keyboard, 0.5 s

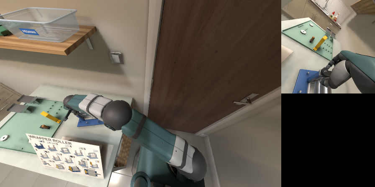R -484 644 305, 0 100 0, -91 0 42, 19, tips 15 23 124, 15 71 125, 6 43 71. Base. Camera 803, 0 80 60, 100 0 0

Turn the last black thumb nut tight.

> f1 s3 i29 q32 l3 middle 0 0 1
